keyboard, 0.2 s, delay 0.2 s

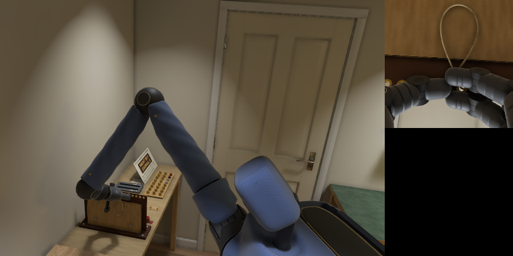R -315 851 1274, 15 59 80, -98 0 18, 0, tips 0 -9 158, 15 5 159, -15 7 160. Base. Camera 1073, 2 33 94, 100 -7 0

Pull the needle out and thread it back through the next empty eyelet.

> z10 thumb 0 -7 2 index 0 8 1 middle 0 9 1
